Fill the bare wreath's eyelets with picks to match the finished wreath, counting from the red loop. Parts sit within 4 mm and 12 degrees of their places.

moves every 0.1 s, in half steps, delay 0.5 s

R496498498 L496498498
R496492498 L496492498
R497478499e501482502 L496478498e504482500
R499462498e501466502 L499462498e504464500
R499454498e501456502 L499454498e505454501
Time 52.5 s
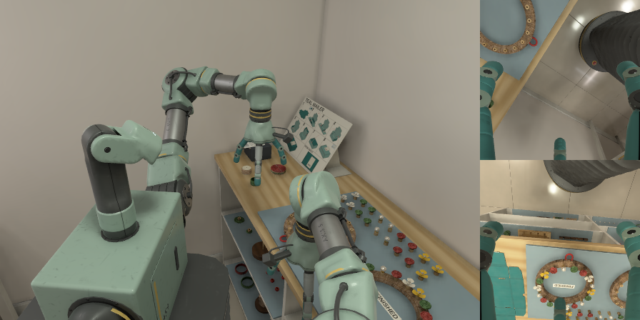C528 R533645376500600500510500599142t500418647i571541647m429541647e529597306 L513622466500600500490500401142t500582647i571459647m429459647e453572502

R498462497e503464501 L497462499e505462501
L496478498
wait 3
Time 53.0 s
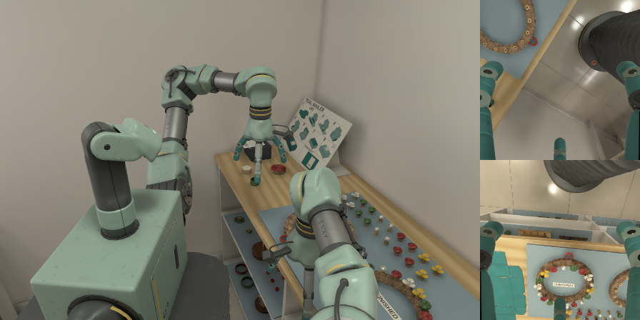C528 R533642376500600500510500599142t500418647i571541647m429541647e529594306 L513619466500600499490499401142t500582647i571459647m429459647e453570502

hold
hold
B501501502
B502503508
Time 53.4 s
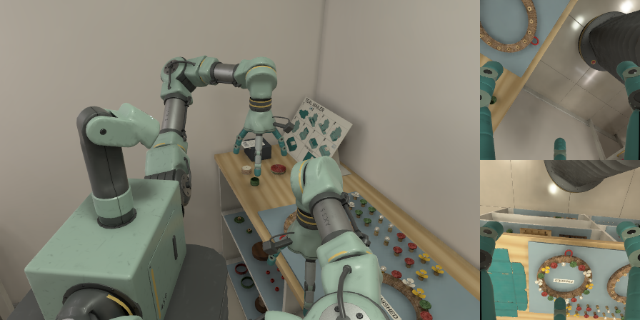C528 R533638376500600500510500599142t500418647i571541647m429541647e529589306 L513615466500600500490500401142t500582647i571459647m429459647e453565502

R497498499 B504506516
B506509524
B509512532
B511515540
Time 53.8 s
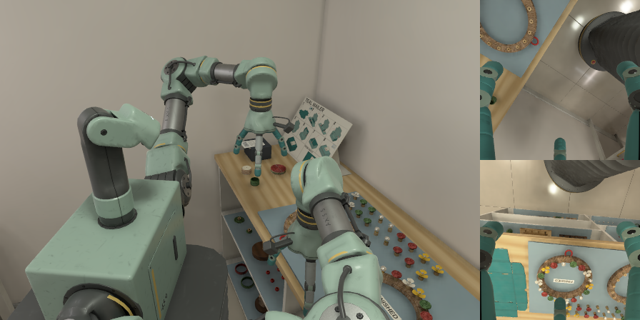C528 R533638376500600500510500599142t500418647i571541647m429541647e529589307 L513615466500600500490499401142t500582647i571459647m429459647e453565502

B513518547
B514521554
B515523560
B517525566
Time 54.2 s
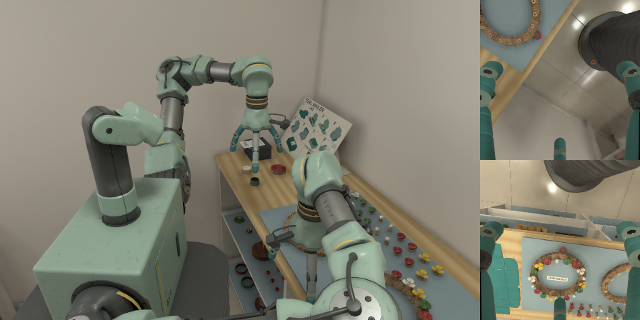C528 R535638383500600500505500600142t500418647i571541647m429541647e533589312 L510615472500600500495500400142t500582647i571459647m429459647e450565505

B518528571
B519530576
B520531579
B521532582
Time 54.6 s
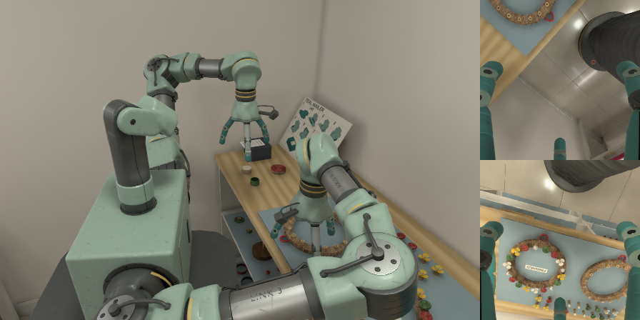C528 R539638404500600500491500600142t500418647i571541647m429541647e546589332 L502615489500600500509500400142t500582647i571459647m429459647e438565512

B521533585
B521534587
B522534587
B522534587
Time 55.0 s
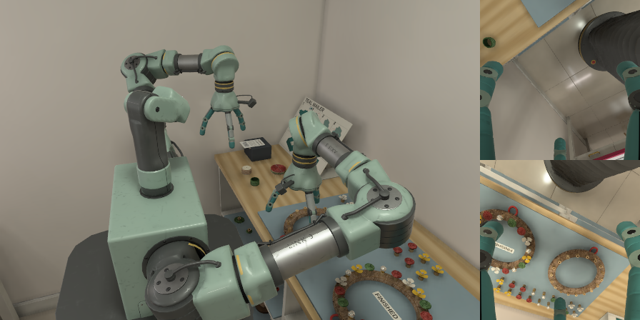C528 R537638440500600500467500595142t500418647i571541647m429541647e563589376 L482615514500600499533499405142t500582647i571459647m429459647e412565521

B521533586
B521533585
B521532582
B520531579
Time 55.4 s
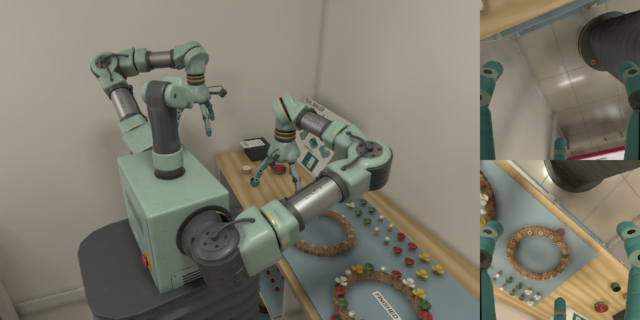C528 R529638472500600500448500585142t500418647i571541647m429541647e568589409 L459615531500600499552499415142t500582647i571459647m429459647e392565524

B519529575
B518527571
B516525565
B515523559
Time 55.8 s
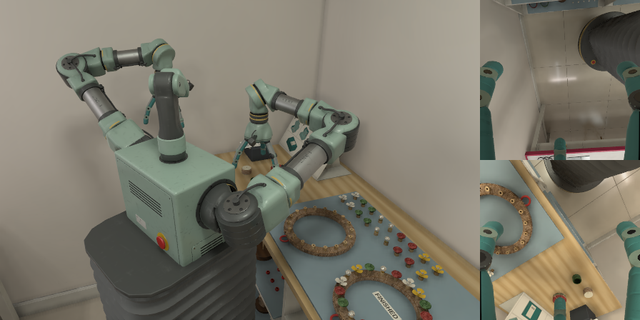C528 R509638509500600500426500568142t500418647i571541647m429541647e562589464 L425615546500600499574499432142t500582647i571459647m429459647e360565520

B514521553
B512518547
B510515539
B509512531
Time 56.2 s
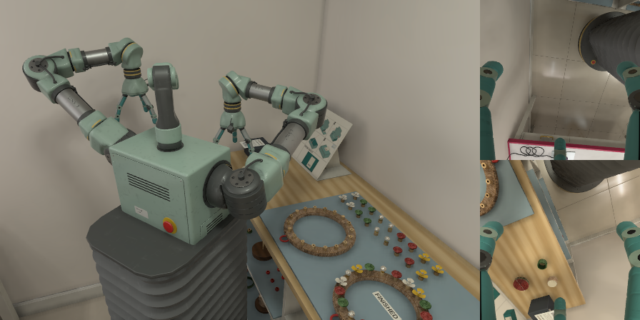C528 R487638532500600499414500551142t500418647i571541647m429541647e549589498 L398615551500600499586499449142t500582647i571459647m429459647e339565512

B507509523
B504505516
hold
hold
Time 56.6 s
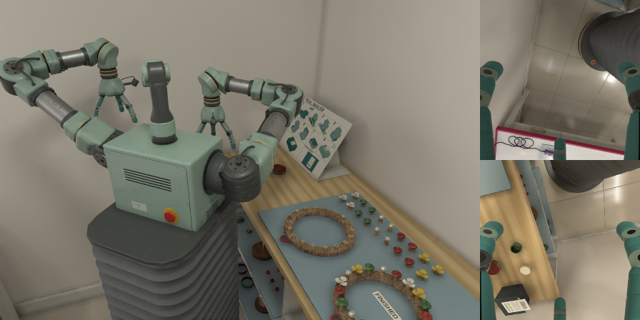C528 R472638543500600499408500540142t500418647i571541647m429541647e539589516 L380615551501600499592499460142t500582647i571459647m429459647e329565506

hold
hold
hold
R514500496500492500500t500502500i498499500m502499500
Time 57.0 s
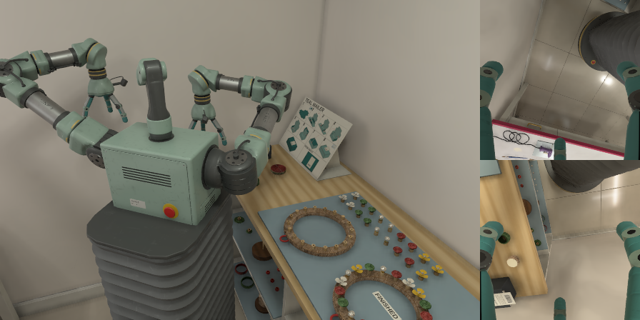C528 R464638548500600499406500534142t500418647i571541647m429541647e531589527 L372615550501600499594499466142t500582647i571459647m429459647e323565501

R534502491500484500500t500511500i491495500m509495500
R561504484500474500500t500512500i490494500m510494500
R580504482500466500500t500510500i491495500m509495500
R601508478500462500500t500507499i491495499m509495499
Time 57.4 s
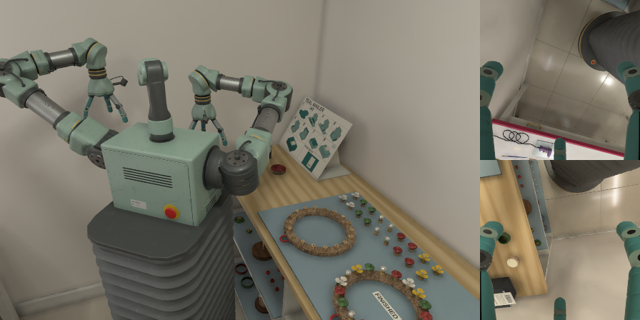C528 R465638547500600500406500534142t500418647i571541647m429541647e531589527 L373615550500600500594500466142t500582647i571459647m429459647e323565501

R615510477500462500500t500506500i491495500m509495500
R623512475500462500500t500505500i491495500m509495500
R624510474500462500500t500506500i490494500m510494500
R626510473500462500500t500507500i490494500m510494500
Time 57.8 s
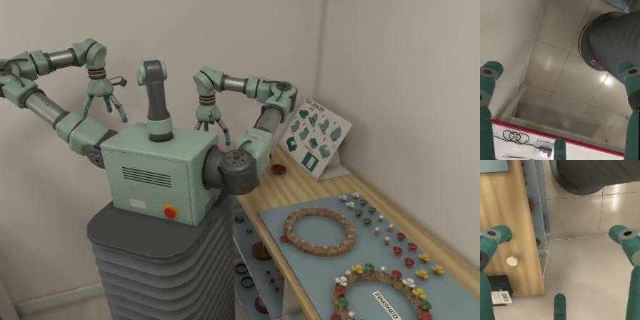C528 R471639547500600500403500524126t500429647i562536647m438536647e536589525 L372615550501600500594499466142t500582647i571459647m429459647e323565501

R626510473500462500500t500508500i490494500m510494500
R627512474500462500500t500508500i490494500m510494500
R627512474500462500500t500508500i490494500m510494500
R627512474500462500500t500508500i490494500m510494500
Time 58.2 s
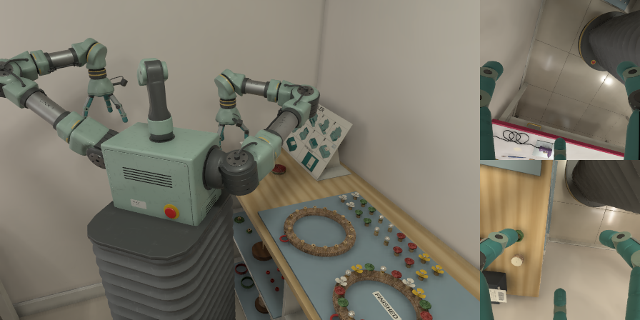C528 R491641543500600500400500501106t500436647i552530647m448530647e552590515 L373615550500600500594499466142t500582647i571459647m429459647e323565501

R627512474501460497500t500508500i495497500m504497500
R627510474501460497500t500511500i495498500m505497500
R627510474501460497500t500512500
R626512473500462500500t500503499i493496498m507497498
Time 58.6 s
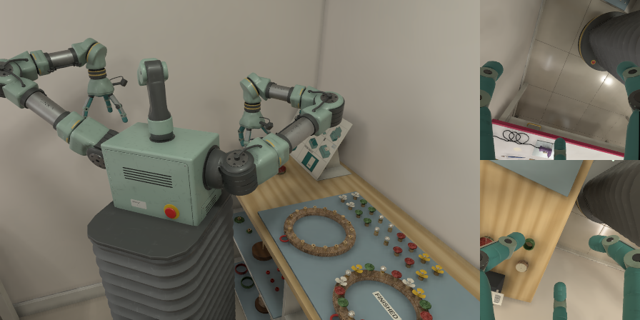C528 R513643539499600500402499478082t500445647i540523647m460523647e568591500 L373615550500600500594499466142t500582647i571459647m429459647e323565501

R626512473500462500500t500513496i481489493m519489493
R625512476500462500500t500504499i496497499m504498499
R625510476501460497500t500514497i489493496m512493496
R625512476501460497500t500497502i511506503m489506503
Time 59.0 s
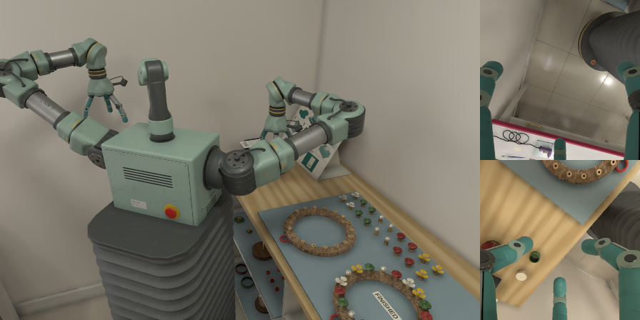C528 R538646535500600500412500453061t500459647i532519647m468518647e581593479 L373615550500600500594499466142t500582647i571459647m429459647e323565501

R624510474501460497500
R625512476500462500500
R625510476500462500500
R625512476500460500500i502501501m498501501
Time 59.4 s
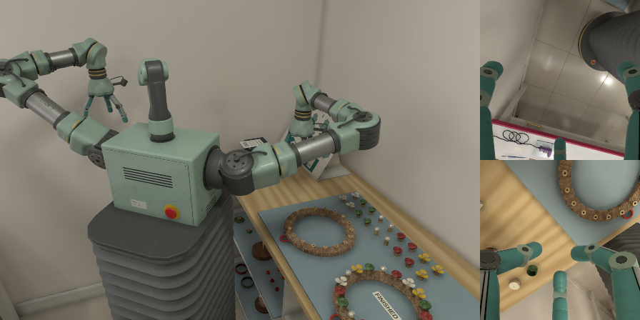C528 R557648531499600500423499436039t500467645i521512644m479512644e585595468 L373615550500600500594499466142t500582647i571459647m429459647e323565501

R625510476501460497500
R624512474501460497500
R621510476501460497500
R600508479502460499500
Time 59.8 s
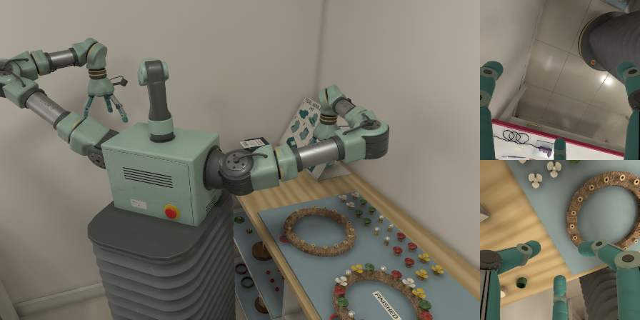C528 R579650527499600500440499420054t500464646i530517646m470517646e588597458 L373615550500600500594499466142t500582647i571459647m429459647e323565501

R575506485500462500500
R549502489500462500500
R533500492499462498500
R517498494501470497500
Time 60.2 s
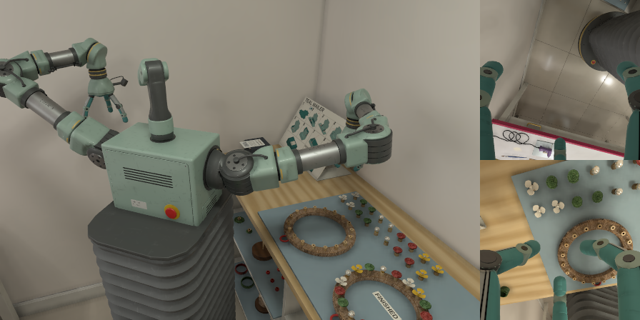C528 R604653523500600500463500407056t500464646i531518647m468518647e588599454 L373615550500600500594500466142t500582647i571459647m429459647e323565501

R510498497501480497500
R502498496502490499500
R501498497
hold
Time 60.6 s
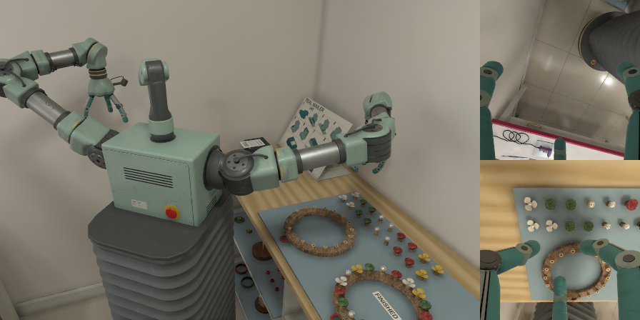C528 R615654521499600500482500402056t500464646i531518647m469518647e588599455 L373615550500600500594500466142t500582647i571459647m429459647e323565501

hold
hold
hold
R496494498
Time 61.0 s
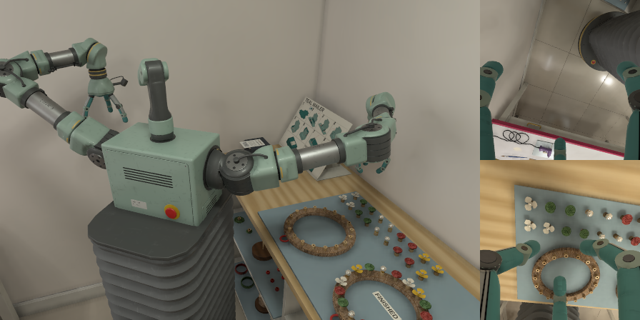C528 R617654520500600500494500400056t500464646i531518647m469518647e588599455 L373615550500600500594500466142t500582647i571459647m429459647e323565501

hold
hold
R498496497
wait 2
R505518497t500505500i495497500m505497500
R513542494
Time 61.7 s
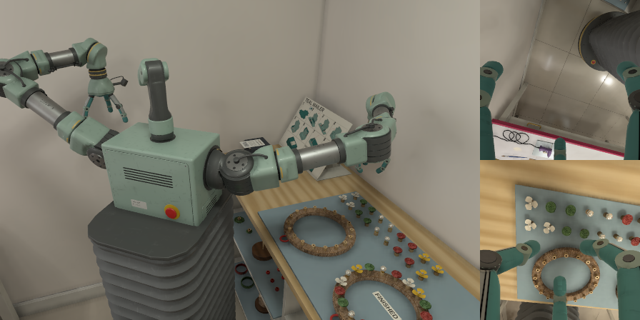C528 R617654520500600500494500400056t500464646i531518647m469518647e588599455 L373615550500600500594500466142t500582647i571459647m429459647e323565501

R524570493
R528584492500498500500t500505500i495497500m505497500
R532592490i496498500m504498500
R530596491t500501500i499499500m501499500
R527596491t500508498i489494496m511494496
R524594493t500502500i499499500m501499500e499536526
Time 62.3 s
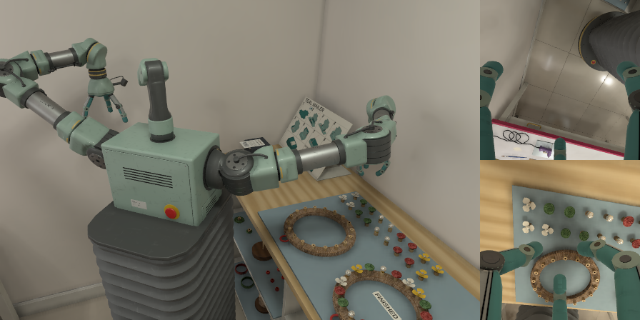C528 R618659520500600500494500400048t500468646i528516647m472516647e588600455 L373615550500600500594500466142t500582647i571459647m429459647e323565501

R519582493t500507498i490495496m510495496e499532526
R514568496500498500500t500498501i504502501m496502501
R507548496i503502501m497502501
R501534497
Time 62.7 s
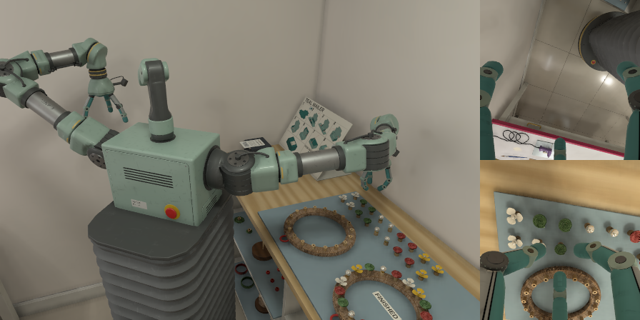C528 R624675519500600500495500400040t500472646i524514647m476514647e589607457 L373615550500600500594500466142t500582647i571459647m429459647e323565501

R499518498
R499508498
hold
hold
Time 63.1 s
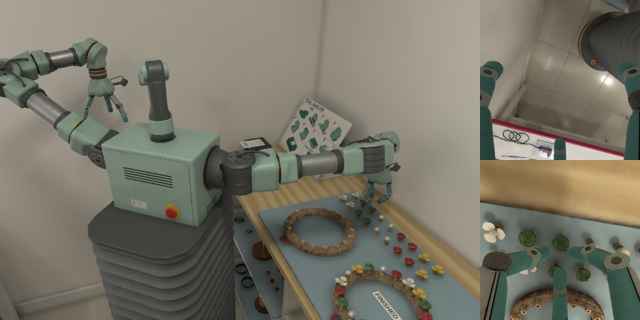C528 R627690518499600500496500400029t500476646i519511645m481511645e589613461 L373615550500600500594500466142t500582647i571459647m429459647e323565501

hold
R499512498
R499524498
R497528499
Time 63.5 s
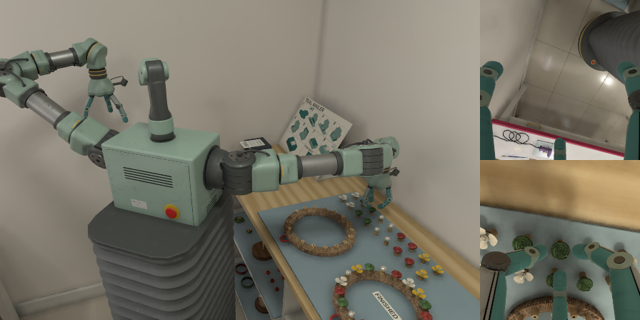C528 R627694518499600500496500400036t500474646i522513646m478513646e589615462 L373615550500600500594500466142t500582647i571459647m429459647e323565501

R497518499502500499500
R497508499
hold
R499498498
Rt500504500i497498500m503498500
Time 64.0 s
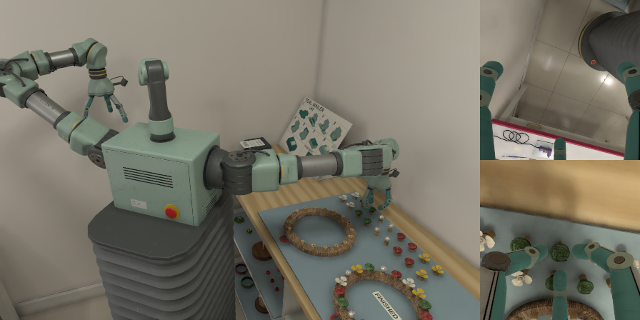C528 R628696518499600500496500400036t500474646i522513646m478513646e589617462 L373615550500600500594500466142t500582647i571459647m429459647e323565501

Ri496498500m504498500
Rt500505500
Rt500501500i499500500m501500500
Rt500503499i496497498m504497498
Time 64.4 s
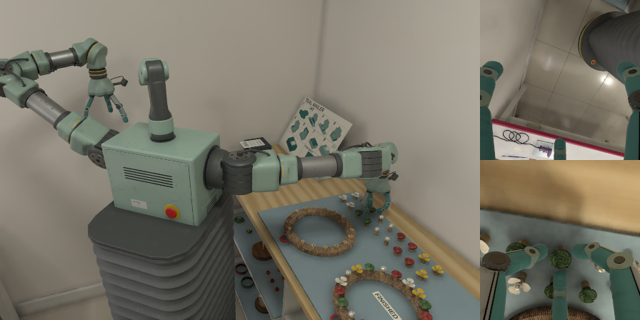C528 R627699518500600500496500400036t500474646i522513646m478513646e589618463 L373615550500600500594500466142t500582647i571459647m429459647e323565501

Rt500504498i494496497m506496497
R498494497t500506498i493496497m507496497
R499484498
R499470498
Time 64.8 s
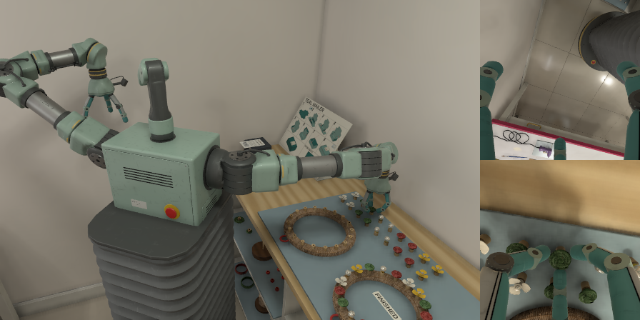C528 R628699518500600500496500400030t500478647i520512647m480512647e589618463 L373615550500600500594500466142t500582647i571459647m429459647e323565501

R496458498
R494452494
R484452482
R471456468
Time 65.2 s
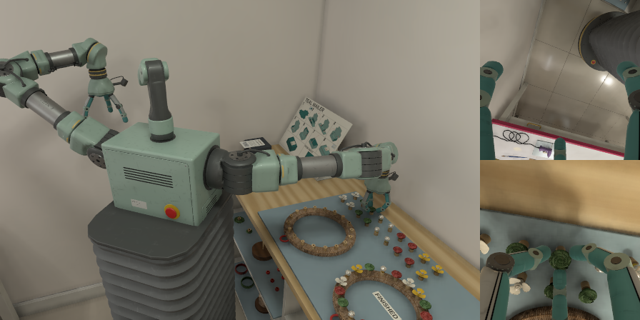C528 R628698518500600500496500400028t500479646i519511646m481511646e589618463 L373615550500600500594500466142t500582647i571459647m429459647e323565501

R457466451
R446476442
R440488436
R440494436
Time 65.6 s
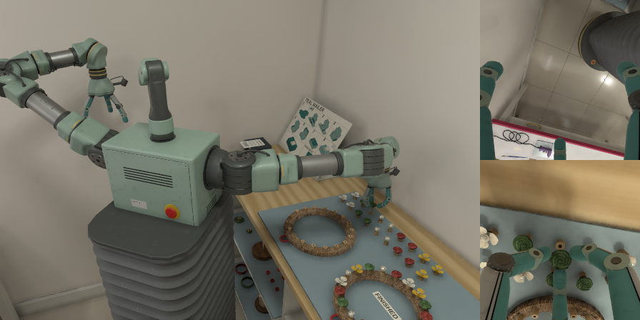C528 R627691517500600500496500400027t500479646i519511646m481511646e589614460 L373615550500600500594500466142t500582647i571459647m429459647e323565501

R439498434
R439496434
R441498433
R442496435
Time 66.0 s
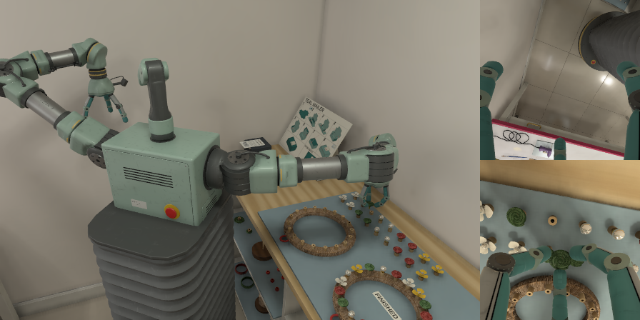C528 R620687509500600501496501400027t500479646i519511646m481511646e590612449 L373615550500600500594500466142t500582647i571459647m429459647e323565501

R445498440
R452496447
R462498460
R473498472
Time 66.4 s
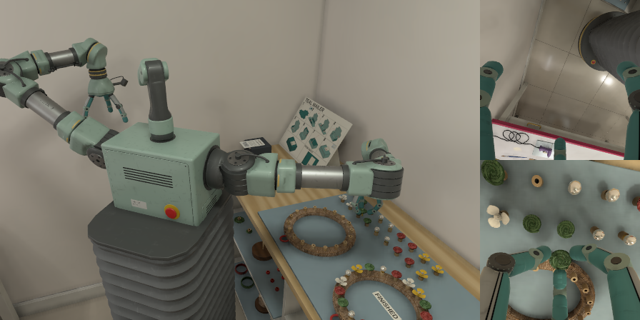C528 R610687498500600500496500400027t500479646i519511646m481511646e590614433 L373615550500600500594500466142t500582647i571459647m429459647e323565501

R483498484 L499498498
R492498491
hold
R498498497
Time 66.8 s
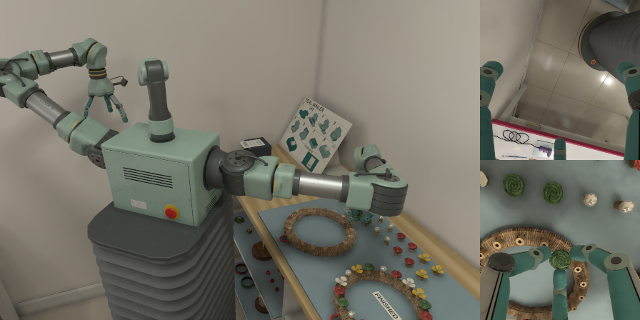C528 R601687488500600501496501400027t500479646i519511646m481511646e587617420 L373615550500600500594500466142t500582647i571459647m429459647e323565501

hold
Rm506498498
hold
hold
